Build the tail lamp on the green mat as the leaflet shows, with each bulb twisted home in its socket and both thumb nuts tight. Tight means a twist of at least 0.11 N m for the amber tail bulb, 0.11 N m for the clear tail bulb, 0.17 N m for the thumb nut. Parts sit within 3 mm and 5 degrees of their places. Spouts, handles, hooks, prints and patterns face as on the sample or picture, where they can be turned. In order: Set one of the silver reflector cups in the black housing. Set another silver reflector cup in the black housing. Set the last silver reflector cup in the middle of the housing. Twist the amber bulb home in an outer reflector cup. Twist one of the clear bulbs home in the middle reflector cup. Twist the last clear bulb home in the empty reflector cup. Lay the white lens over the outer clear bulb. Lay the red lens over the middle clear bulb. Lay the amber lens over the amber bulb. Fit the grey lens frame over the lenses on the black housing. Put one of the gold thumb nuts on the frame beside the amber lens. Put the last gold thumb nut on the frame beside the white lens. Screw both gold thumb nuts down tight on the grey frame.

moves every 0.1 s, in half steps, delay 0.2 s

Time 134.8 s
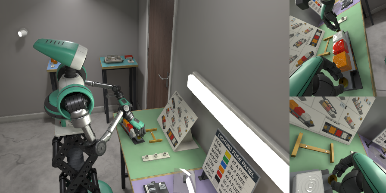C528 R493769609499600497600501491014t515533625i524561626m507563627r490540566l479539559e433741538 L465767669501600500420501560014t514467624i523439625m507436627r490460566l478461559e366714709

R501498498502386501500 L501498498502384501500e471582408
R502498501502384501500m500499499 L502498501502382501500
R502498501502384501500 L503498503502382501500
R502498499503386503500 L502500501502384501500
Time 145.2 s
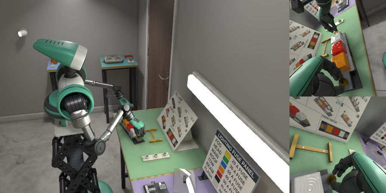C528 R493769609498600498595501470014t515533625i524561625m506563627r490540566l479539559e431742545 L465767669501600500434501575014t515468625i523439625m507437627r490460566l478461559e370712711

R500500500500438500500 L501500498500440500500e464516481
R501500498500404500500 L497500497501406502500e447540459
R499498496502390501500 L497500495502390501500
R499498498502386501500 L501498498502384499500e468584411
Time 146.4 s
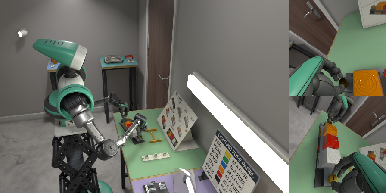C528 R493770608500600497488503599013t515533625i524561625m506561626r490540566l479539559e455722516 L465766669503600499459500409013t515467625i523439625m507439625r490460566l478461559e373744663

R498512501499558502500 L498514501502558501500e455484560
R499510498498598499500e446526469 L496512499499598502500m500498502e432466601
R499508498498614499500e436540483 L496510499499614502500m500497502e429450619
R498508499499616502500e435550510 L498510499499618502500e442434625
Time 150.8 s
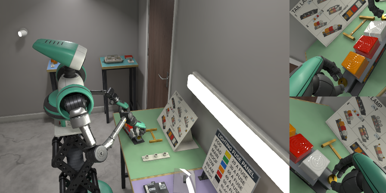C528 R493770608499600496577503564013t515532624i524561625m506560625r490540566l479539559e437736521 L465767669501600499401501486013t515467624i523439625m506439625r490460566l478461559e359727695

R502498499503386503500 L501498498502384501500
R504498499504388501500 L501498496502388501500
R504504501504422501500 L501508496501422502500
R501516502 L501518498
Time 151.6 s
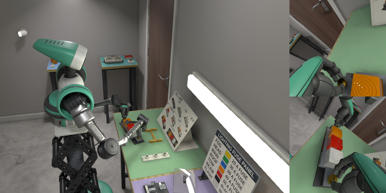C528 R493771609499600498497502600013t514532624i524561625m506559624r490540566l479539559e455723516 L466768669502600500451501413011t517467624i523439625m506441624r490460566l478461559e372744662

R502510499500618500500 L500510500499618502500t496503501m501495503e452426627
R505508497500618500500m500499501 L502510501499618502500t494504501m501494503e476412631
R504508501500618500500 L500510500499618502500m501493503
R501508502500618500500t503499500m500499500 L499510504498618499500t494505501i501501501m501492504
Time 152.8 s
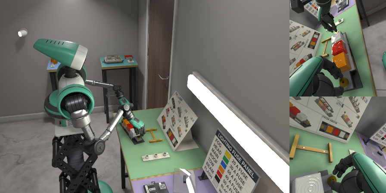C528 R493768609498600497596501471014t518532625i523561625m506561625r490540566l479539559e430742545 L465766669501600500434500575019t512470625i524440625m507432629r490460566l478461559e370712711

hold
L502500501
hold
R500500500
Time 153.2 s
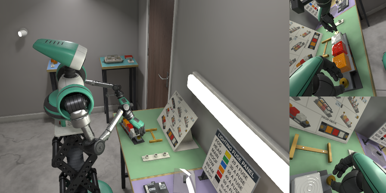C528 R493768609498600497596501470013t515533625i523561625m506561625r490540566l479539559e430742546 L465765669501600500434501575013t514468625i524439625m506439626r490460566l478461559e370711711

hold
hold
R502500501500464500500t500497500i501503500m500503500 L500500500500460500500t501502499i500497500m500497499
R502502501500428500500t500492500i501509500m500509500 L500502500500418500500t501508499i500492500m500492499
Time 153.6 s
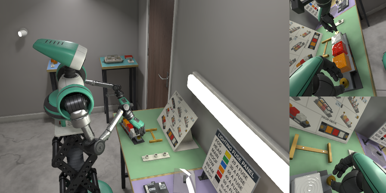C528 R493768609499600497596501470013t515533625i523561625m506561625r490540566l479539559e430742546 L465765669501600500434501575013t514468625i524439625m506439626r490460566l478461559e370712711

R499502498500412500500t500491499i500509500m500509500 L497500497500400500500t500509500i500491500m500491500e454526472
R497500497502410501500i500506500 L499500496500398500500
R499500498502410501500t500497500e534468412 L501500498500396500500
R500502500502410501500 L502500501501396498500
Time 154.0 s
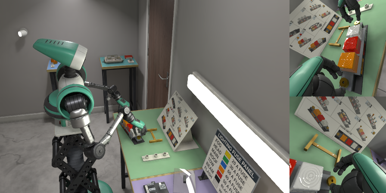C528 R493768609499600497598502518029t515525624i524569625m506569625r490540566l479539559e432741534 L465766669501600500405501530028t515475624i523431625m506431625r490460566l478461559e364713709

R502502501502408501500 L501500502502396499500
R502502499502414501500 L500500500502396501500
R499510496502446501500 L501500498502396501500
R497520495 L501502498502404501500
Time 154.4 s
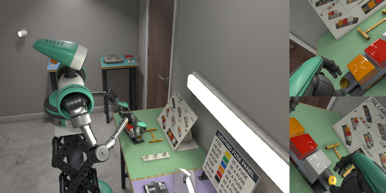C528 R493769609499600497561503579032t515523625i524570625m506570625r490540566l479539559e442731516 L465766669502600499414501449032t515477625i524430625m506430625r490460566l478461559e363734686

R497524497 L499510496501438502500
R498520499 L497520495
L499524498500494500500
L498520499
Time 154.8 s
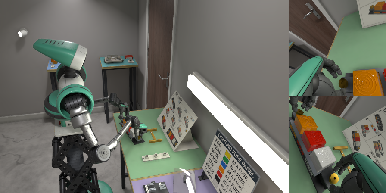C528 R493773608499600498554502584032t515523625i524570625m506570625r490540566l479539559e442730514 L465767669502600500445501417032t515477625i524430625m506430625r490460566l478461559e370741673

R500500500500498500500 L500512500500500500500
hold
R500500500500500500500
hold
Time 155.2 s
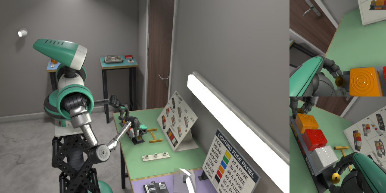C528 R493774608499600498554502584032t515523625i524570625m506570625r490540566l479539559e442730514 L465770669502600500446501416032t515477625i524430625m506430625r490460566l478461559e370741672

hold
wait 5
Rt500506500i500495500m500494500 Lt500493500i500505500m500506500
Ri500490500m500490500 Li500510500m500510500
Rt500506500i500495500m500495500 Lt500494500i500505500m500505500
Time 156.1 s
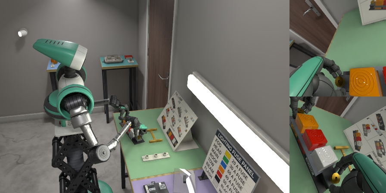C528 R493774608499600498554502584032t515523625i524570625m506570625r490540566l479539559e442731514 L465770669502600500446501416031t515477625i524430625m506430625r490460566l478461559e370741672

Rt500502500i500498500 Li500501500
R499500498t501514496i499495498m499494497r500500499l500500499 Lt501486496i499506498m500506497r500500499l500500499
Rt503527490i498488496m499487494r500500497l500500497 Lt503473490i498513496m500513494r500500497l501500497
R501502498t504535484i497482493m499482491 L500502500t504464483i497518493m499518491
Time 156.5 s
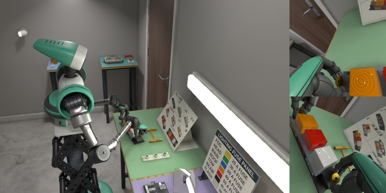C528 R493774608499600498554502584021t515529625i524564625m506565625r490540566l479539559e442731514 L465770669502600500446501416020t515471625i524435625m506436626r490460566l478461559e370741672

R500504500500506500500r500500497l501500497 L502504501500506500500t504466484r500500497l501499497
R500504500500540500500i497482493m499482492r500500497 L501504502500540500500t504466484i497519493m499518492r500500497
R499504502500576500500l501501498 L499504502500576500500r500500497l500500498e455458582
R499504502498596499500r499500497l500500498 L499504504500596500500m501516493r500500497l500500498
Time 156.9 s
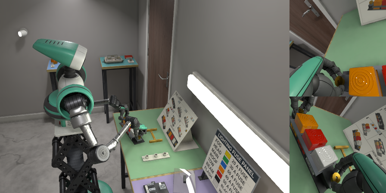C528 R493774608499600498557502582018t514531624i524563625m506564625r491540562l479539556e442731514 L465771668502600500442501419017t515469624i523437625m505437625r490460562l479460556e370741672

R501504502498602499500 L499504502500600500500
R502504501498604499500t510532486i496483494m501481491r500501497l500500498 L502504501498602499500t498466485m501514494r500499497l500499498
R502502499500596500500 L502502499498596499500t495466484m501513494l500499498
R501502498498562501500t514532486m500480491r500501498l500501498 L500502500498560499500
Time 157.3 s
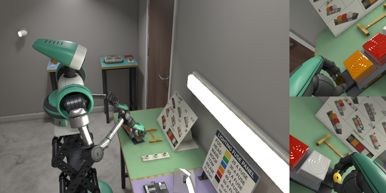C528 R492774609499600498596502528016t508532623i525561624m505565625r490540559l479539554e431739526 L465771669501600501404502473016t522469624i522435625m505440624r490460559l479460553e361730691

R499502498498526501500t516532486i496486495 L501502498498524499500t492467485i499519493m500511495r500499499l500499499
R499502496t518530487i497488495m499480491r499501498l500501499 Lt489468486m500510495l500499499
Rt518529488m499481492l500501499
Rt518528489i497488496r500501499 Lt488469487i498518494m500509496r499499499
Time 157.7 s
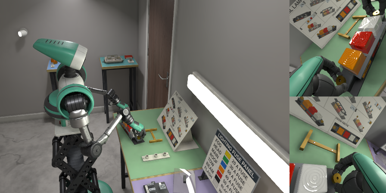C528 R492774609499600498600501492016t506532623i524560624m507565625r490541557l479540552e426743539 L465771669501600499400502508015t524469624i523435625m505441624r490459557l478458551e361719704

R501502498500490500500t510516496i498493498m498489496 L499502496500490500500t495483495i499510497m500506498r500499500
R501500498500466500500t500502500i499499500m500499500r500500501l500499501 L499500496500468500500t500498500i500501500m500501500r500500501
R499500496499446502500t499500500i500501500m500501500e522488442 L499500496500450500500t501500500i499499500m500500499r500501500
R499500496499438502500t499500499i500501500m500502500 L500498494500442500500t501501499i499498500m500499499
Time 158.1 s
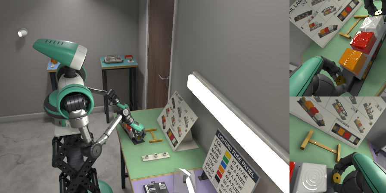C528 R492774609499600498600501498017t508531623i525561625m507565625r490542556l478541551e426743538 L465771669502600500400502502017t522470624i524435626m506440625r490458556l478458551e361720703

R501498498500436500500t499499499i499501500m500502500 L499498496500438500500t501501499i500498500m500499499
R500496500502434501500t499498499i499501499m500503500 L501498498500434500500t501502500i500497500m500499500e519550435
R500498500502434501500t502493500i499506499m500506499r500500502l501500502 L501498498501434502500t498506500i500495500m500494500r500500503l501502502
R500498500502436501500t505494501i499507500m499503500r500500504l501498503 L501498498501434502500t495505500i500497500m500492500r500501504l500501503
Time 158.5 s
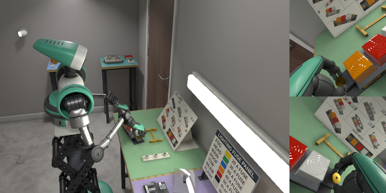C528 R492774609499600497591502541022t507529623i525564625m507568626r490542557l478540552e431740527 L465771669502600499408502461022t523472624i524433626m506436625r490459556l478458551e361730692

R500496500502448501500t506496501m499501500r500499503l501499505 L501498498500446500500t494503500m500494500r500501507l500502506
R500498500502472501500t505499501i500502501r500497504l500499503 L501498498500470500500t495500500l500501504
R500498500m500499500r500498504l501499502 Lr500500504
Ri500499500l500500502 Ll500500502
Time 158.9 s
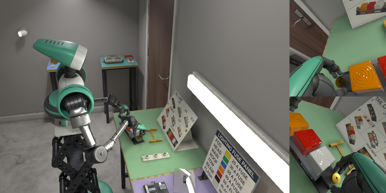C528 R492774608499600497568503573034t512523624i524571625m506571625r490541561l479539556e438734517 L465770669502600499432501427033t518477624i524429626m506429625r490460562l478460556e366739678

Rr500500502 Lt499500500r500500502
Rt501505500i500495500m500495500r500501502l500501502 Lt499495500i500506500m501504501l501500503
R501500498t501511500i500489500m500490500 Lt499490500m501509501
Rt501507499i499497499m500496499 L501500498i500506499m500510500
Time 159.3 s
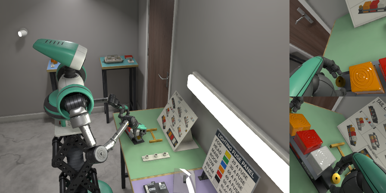C528 R492773608499600498567502574032t514523624i524570625m507570625r490539565l478539558e438734517 L465770669502600499433501426032t515477624i524430626m506429625r490460565l478461558e367739677

Rt502518494i498492497m499491496r500501498l501500498 Lt500501500i500506500m500506500
Rt503530488i498487495m499486493r500500497 Lt501495498i500504499m500503498l500500499
Rt504533486i498484495m499484493r500500497l501500497 Lt502480493i498509497m499509495r500499498l500500498
R500500500i498484495m499484493r500500497 Lt504467486i497515494m499515492r500500497l500500497
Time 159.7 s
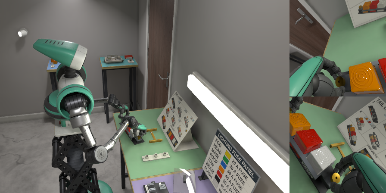C528 R492774608499600498567502574019t515531623i523564625m506564625r490541564l479539558e438733516 L465770669502600500433501426021t515472624i524436626m507436626r490460566l479460560e367739677

R500502500m500484493r500500497l501500498 L500504500t504467486i497516494m499515493r500500497
R500504500500518500500i498484494m500484493r500500497l500500498 L500506500500518500500t503476491i498512496m500511495r500500497l501500497
R499506502498558499500t503532485r500500497l500500498 L499504502500560500500t503475491i498513496m500512495r500500497
R499506502498592501500 L499504502500592500500t503471488i498514495m500513494r500500497l501499498e460436601
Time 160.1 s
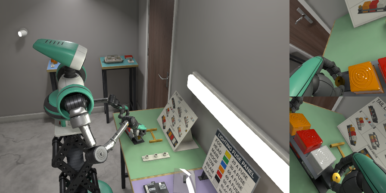C528 R492774608499600498568502573018t516531624i524563625m506564625r490540561l479539555e438733516 L465771668502600500432501427017t515469624i523437625m506437625r490460563l479460557e367739677

R499504502499606502500i497485495r500501497l500501498 L499504502500606500500t501468486i498517494m500514494r500500497l500500498
R502504501498588499500t510531486i497487495m499481492 L500504500498588499500t497466485i498519493l500500498
R503502497498548499500t515531487m499479491 L500502500498548499500t492468486r500499497l500500498
R502502494498516499500t519531487r499501499l500501499 L501502496t490468486l500499498
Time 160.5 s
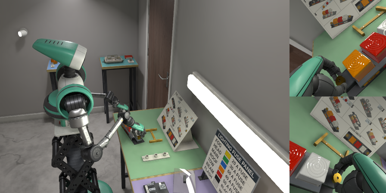C528 R492774609499600498599502515015t503533622i525559624m507566625r490541557l479540552e428742533 L465771669501600500401501486015t525468623i523435626m506440624r491460559l479460554e361725698

hold
Rt518532486i496489496r500501499l500501499 L501502496500502500500t488468485m500510495r499499499l500499499
hold
R501502498499498502500t513526490i497490497m497483493r500501499 L499502496500500500500t491473489i499516494m500508496
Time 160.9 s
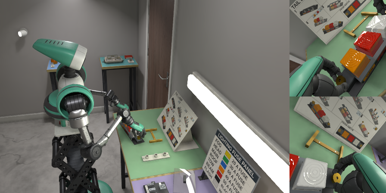C528 R492774609499600498600501508016t508532623i525561624m509566625r490542556l478541551e427742535 L465771669502600500400502492015t525468623i522435626m506441624r491459557l479459552e360723700

R501502498499480502500t505511498i499496499m498493498r499500500 L499502496500478500500t495490497i500506498m500503499
R501502498500456500500t500499500i501500500m501500500e521486452 L501500496500452500500t500501500i499500500m500499500r501501500
R501500496500442500500i501501500m501501500 L502498494500436500500t500501500i499499500m500499500
R501498496502440501500t499499500i500501500m501502500 L502498494500436500500t501501500i499498500m500499500
